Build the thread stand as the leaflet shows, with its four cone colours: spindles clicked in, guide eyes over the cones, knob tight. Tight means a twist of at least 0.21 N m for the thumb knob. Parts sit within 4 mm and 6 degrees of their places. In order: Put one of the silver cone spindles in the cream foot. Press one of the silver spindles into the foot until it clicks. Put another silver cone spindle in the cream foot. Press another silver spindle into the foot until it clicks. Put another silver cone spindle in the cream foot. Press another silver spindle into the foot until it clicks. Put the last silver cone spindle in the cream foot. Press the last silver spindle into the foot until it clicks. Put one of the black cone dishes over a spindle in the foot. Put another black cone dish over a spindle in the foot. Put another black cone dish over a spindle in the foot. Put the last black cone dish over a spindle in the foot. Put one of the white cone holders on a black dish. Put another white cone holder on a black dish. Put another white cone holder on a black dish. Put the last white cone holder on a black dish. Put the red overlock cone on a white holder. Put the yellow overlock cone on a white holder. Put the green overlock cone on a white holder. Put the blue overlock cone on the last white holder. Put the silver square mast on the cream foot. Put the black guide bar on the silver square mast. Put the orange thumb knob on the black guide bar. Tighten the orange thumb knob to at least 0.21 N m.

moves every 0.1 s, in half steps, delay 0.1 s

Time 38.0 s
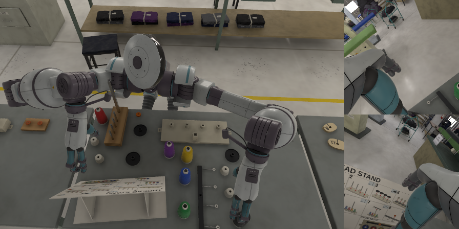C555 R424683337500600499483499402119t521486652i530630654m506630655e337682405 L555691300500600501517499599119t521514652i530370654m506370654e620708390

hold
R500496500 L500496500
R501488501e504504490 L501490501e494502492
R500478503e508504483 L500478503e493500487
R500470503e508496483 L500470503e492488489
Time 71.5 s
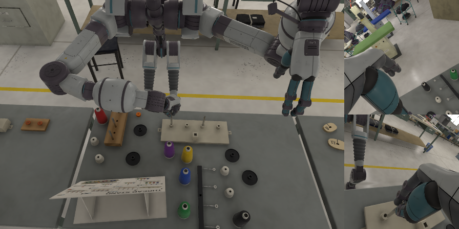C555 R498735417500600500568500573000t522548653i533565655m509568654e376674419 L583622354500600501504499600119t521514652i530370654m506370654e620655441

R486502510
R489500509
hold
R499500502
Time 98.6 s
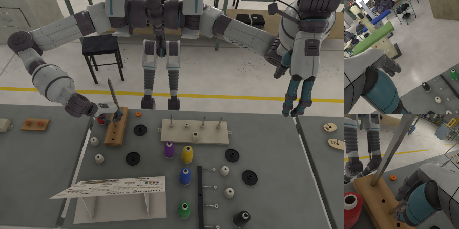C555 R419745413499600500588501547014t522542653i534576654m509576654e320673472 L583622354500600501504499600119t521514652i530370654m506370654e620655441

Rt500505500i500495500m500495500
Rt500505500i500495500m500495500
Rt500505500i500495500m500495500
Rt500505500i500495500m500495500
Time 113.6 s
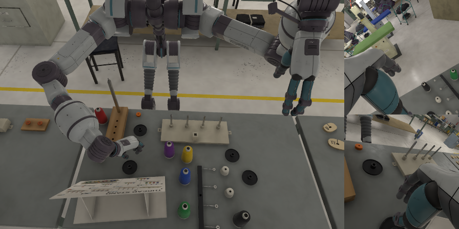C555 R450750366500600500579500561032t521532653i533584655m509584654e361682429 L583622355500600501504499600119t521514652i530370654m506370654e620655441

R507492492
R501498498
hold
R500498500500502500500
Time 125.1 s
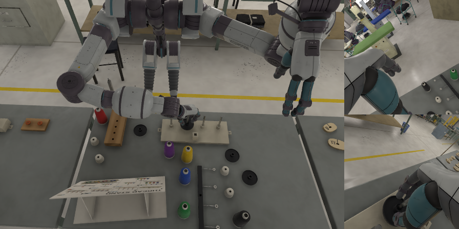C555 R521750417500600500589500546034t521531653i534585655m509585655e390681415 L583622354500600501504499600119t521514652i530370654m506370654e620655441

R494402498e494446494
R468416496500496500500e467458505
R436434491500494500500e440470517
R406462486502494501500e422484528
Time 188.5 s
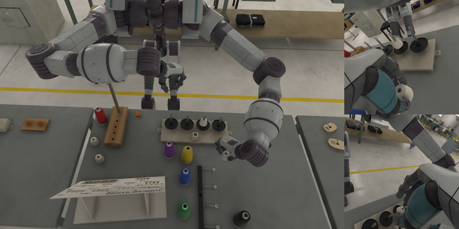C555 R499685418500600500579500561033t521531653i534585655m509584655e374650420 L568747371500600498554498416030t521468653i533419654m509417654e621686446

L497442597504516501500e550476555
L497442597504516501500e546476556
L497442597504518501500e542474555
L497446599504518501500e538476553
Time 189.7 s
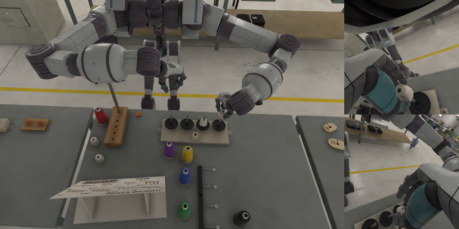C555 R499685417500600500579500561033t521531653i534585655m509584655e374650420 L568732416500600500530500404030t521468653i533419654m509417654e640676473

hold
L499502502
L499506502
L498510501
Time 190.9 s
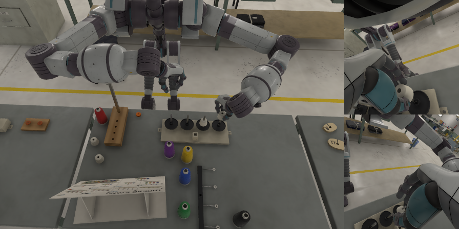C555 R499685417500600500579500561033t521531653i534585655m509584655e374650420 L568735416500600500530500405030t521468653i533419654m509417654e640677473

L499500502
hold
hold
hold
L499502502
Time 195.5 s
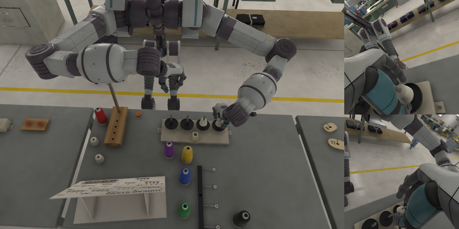C555 R499685418500600500579500561033t521531653i534585655m509584655e374650420 L568752416500600500530500405046t521475653i534409655m509409654e639683473

R461528478500494500500t500495500i499505500m500506500 L499484502
R436544462500490500500t500493500i500507500m500507500 L498466501
R422554455500488500500i500505500e453536523 L498450499
R415558451500486500500e453536525 L498432499
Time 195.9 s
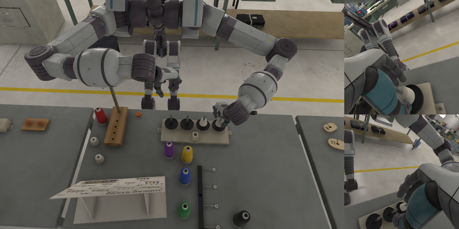C555 R490691412500600500576500565044t521526653i534591655m509591655e367657423 L568747417500600500530500405046t521475653i534409655m509408654e640681474

R415558451500486500500e459534525 L498424499500498500500
R417560450499486502500e463534524 L499426491500486500500
R415560449499486502500e468528522 L496434480500472500500
R415562449499484502500e471530520 L491444468502464501500
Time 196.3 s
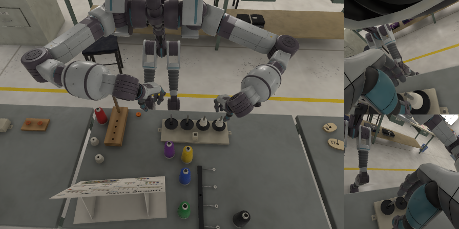C555 R472703402501600500569499572047t521524653i533592655m509592655e358665429 L567732415500600499536499407046t521475653i534409655m509408654e640677474

R415560449499484502500e476526518 L488446459502462501500
R413560448499486502500e478522518 L485446454500462500500
R413560448499486502500e480522517 L482448455499462502500
R413558448499486502500e485520514 L483446453499464502500
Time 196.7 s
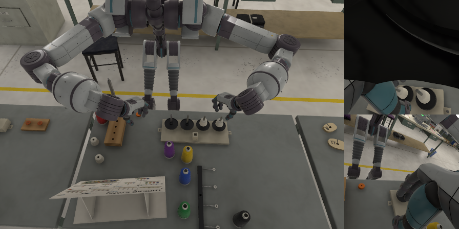C555 R453716392501600500561499579047t521524653i533592655m509592655e353670433 L565721407501600500560500420046t521475653i534409655m509408654e639675471

R415560451499486502500e488518511 L484446455499464502500
R415560449499486502500e491518510 L487446454500464500500
R415560449499486504500e496518505 L484448455500462500500
R414558446497486503500e499514502 L484446455498464501500
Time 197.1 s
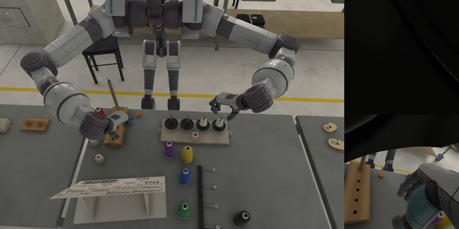C555 R435729381501600501552499585047t521524653i533592655m509592655e350675435 L561709397501600501579500438046t521475653i534409655m509408654e638673467

R415558449498484501500e502514501 L484448455498464501500
R415556449499486502500e507514498 L485448454498464501500
R418552452499486502500e510512495 L485448454500462500500
R435546461497488503500e511512493 L483448453500462500500
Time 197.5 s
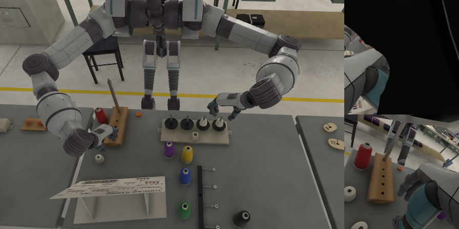C555 R417741371501600501543499590047t521524653i533592655m509592655e351678435 L558698388500600500592500462046t521475653i534409655m509408654e636670463

R456538472497492503500e507508496 L483450453499464502500
R479522485 L484450451498464501500
R494506494499498502500 L484454451498464501500
L486462452498468499500
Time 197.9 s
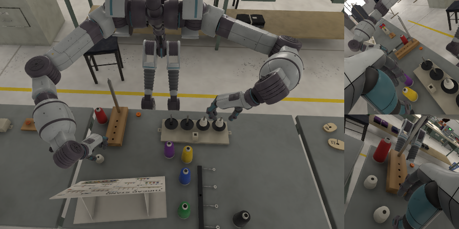C555 R409747366501600500539499592047t521524653i533592655m509592655e353679434 L554688377500600501599500488046t521475653i534409655m509408654e633667459

L486474456498472499500
L490486472498484499500
L497496491498494501500
hold
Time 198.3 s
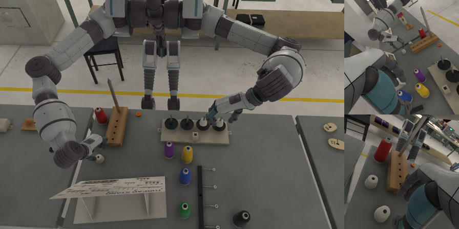C555 R409747366500600500539499592047t521524653i533592655m509592655e353679434 L551682370500600501600499504046t521475653i534409655m509408654e631666456

hold
L500500500
hold
hold
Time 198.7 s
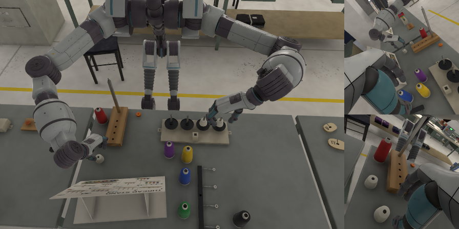C555 R409747366500600500538500592047t521524653i533592655m509592655e353679434 L552683370500600500600500504046t521475653i534409655m509408654e632666456

L499502498
hold
L500500500
hold
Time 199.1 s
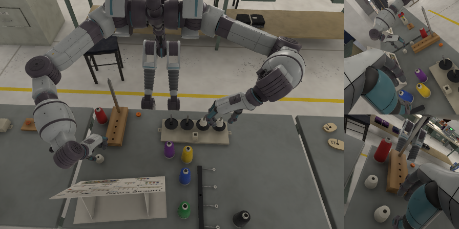C555 R409747366500600500539500592047t521524653i533592655m509592655e353679434 L552683370500600500600500504046t521475653i534409655m509408654e632666456

hold
R482544505
R467586507
R470594508500500500500e496534511
R487566500
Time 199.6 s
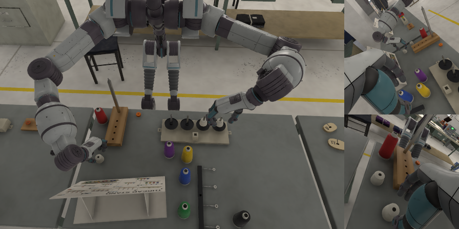C555 R404760367500600501538499592047t521524653i533592655m509592655e352685436 L551683370500600500600500504046t521475653i534409655m509408654e632666456

R500538500498500501500
R501522502
R502508501
R500504500
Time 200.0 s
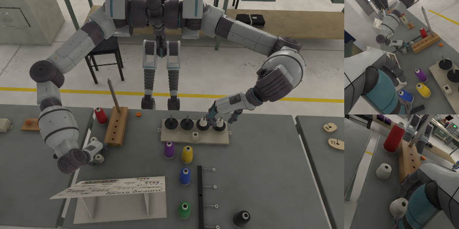C555 R404766367500600500538500592047t521524653i533592655m509592655e353687436 L552683370500600500600500504046t521475653i534409655m509408654e632666456

hold
hold
Rt501502500i500498500m500498500
Rt501505500i500495500m500494500
hold
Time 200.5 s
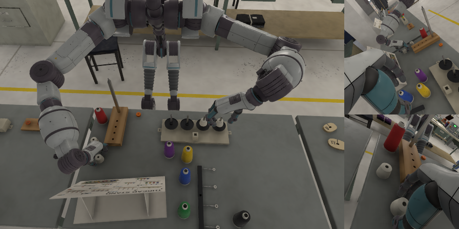C555 R404766367500600500538500592045t521525653i533591655m509591655e353687436 L552683370500600500600500504046t521475653i534409655m509408654e632666456

Rt500504500i500495500m500494500
Rt500503500i500495500m500494500
Rt500503500i500495500m500494500
Rt500498500i500495500m500499499
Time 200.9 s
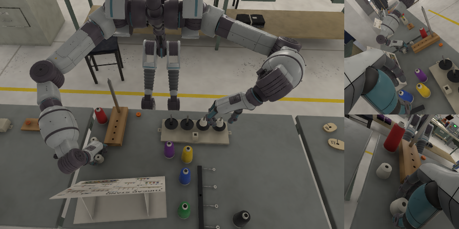C555 R404766367500600500538500592034t522530653i533584655m509584655e353687436 L552683370500600500600500504046t521475653i534409655m509408654e632666456

Ri500495500
Rt500503500i500499500m500497499
Rt500508499i500500499m500495499
hold
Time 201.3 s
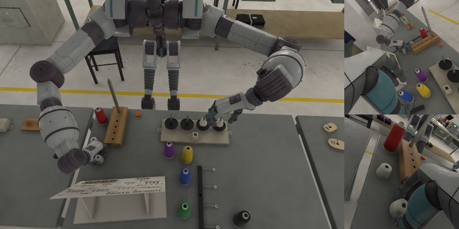C555 R404766367500600500538500592033t521528653i534581655m509582654e353687436 L552683370500600500600500504046t521475653i534409655m509408654e632666456

Rt500506499m500497499
Rt500506499i500498500
Rt500507499m500496499
hold
R500496500
R504478499t501507499
R513458500
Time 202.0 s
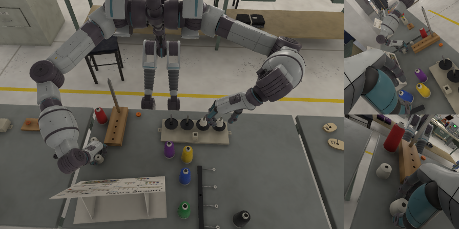C555 R404764367500600500538500592031t522530653i534582655m509582655e353687436 L551683370500600500600500504046t521475653i534409655m509408654e632666456

R544448501i499498499m500495498
R575452506e519482481
R597462517t500508498i499497499e523486478 Le499494502
R600468529t500509498e522494482
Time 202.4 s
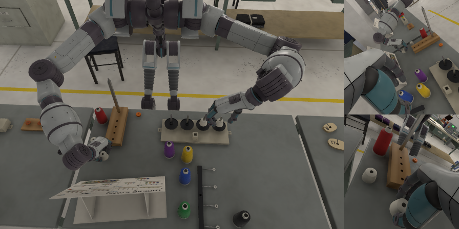C555 R418755368499600499538501592031t522530653i533582654m509582654e355683433 L552683370500600500600500504046t521475653i534409655m509408654e632666456

R600470537m500494498e519498487
R600470541e522498484
R598470543e524498482
R600472541501502498500e529500482
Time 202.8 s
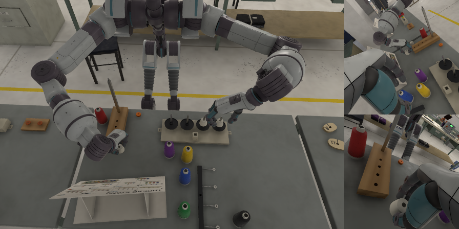C555 R439748376499600499538501592031t522530653i533582654m509582654e360682429 L551683370500600500600500504046t521475653i534409655m509408654e632666456

R600472541502510499500e526500485
R600472543502516499500e523500486
R597472544501518498500e523500486
R597470544501518498500e526498485
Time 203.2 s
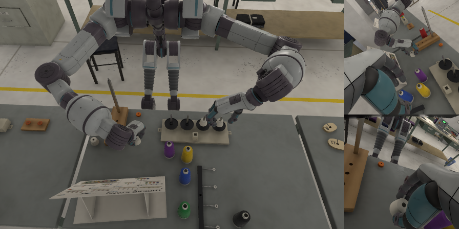C555 R460743385499600499547501588031t522530653i533582654m509582654e366682426 L552683370500600500600500504046t521475653i534409655m509408654e632666456

R599468545501520498500e528498484
R599470545501520498500e530500484
R600472543501520496500e532498483
R597472544501520496500e535494481
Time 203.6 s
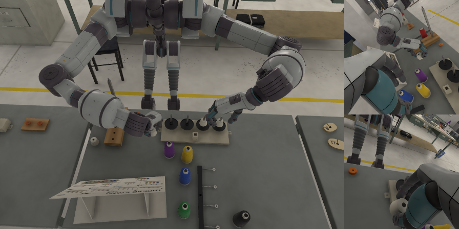C555 R480736394499600500559501581031t522530653i533582654m509582654e373681422 L552683370500600500600500504046t521475653i534409655m509408654e632665456

R597474546501520498500
R599472547501518498500
R599476547501518498500e548496479
R598478549501520498500e550492480
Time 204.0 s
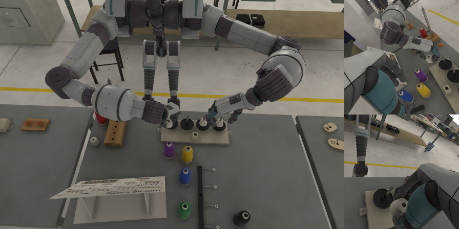C555 R501731404499600500569501572031t522530653i533582654m509582654e383680417 L551683370500600500600500504046t521475653i534409655m509408654e632666456

R592484553501520498500e545490482
R585490555501518498500e545494484
R567504548499514498500e535502490
R547516537499512496500e520510496
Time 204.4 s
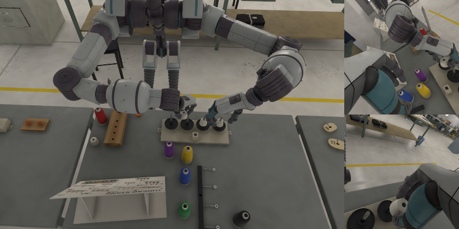C555 R519729414499600500577501563031t522530653i533582654m509582654e393678413 L552683370500600500600500504046t521475653i534409655m509408654e632665456

R523516522
R506506508501502498500
R499500498
hold
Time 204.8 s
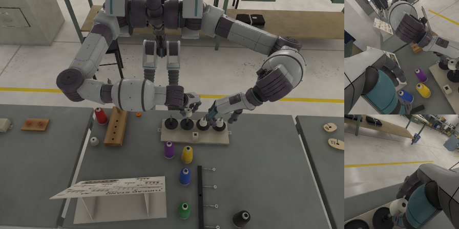C555 R521731417500600500579500561031t522530653i533582654m509582654e394679413 L551683370500600500600500504046t521475653i534409655m509408654e632665456

hold
hold
R500502500
R501506498
R501510496
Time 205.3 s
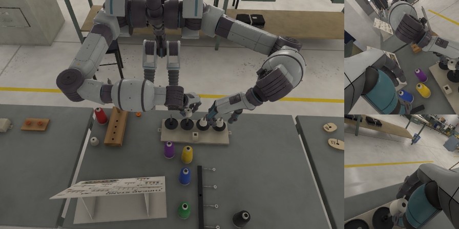C555 R521731417500600500579500561031t522530653i533582654m509582654e394679413 L552683370500600500600500504046t521475653i534409655m509408654e632665456

R502512499
R502512501
R500510500
R500510500
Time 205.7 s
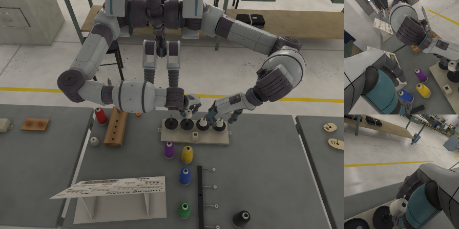C555 R522734417500600500579500561031t522530653i533582654m509582654e394681413 L552683370500600500600500504046t521475653i534409655m509408654e632665456

R500510500
R500508500
hold
hold
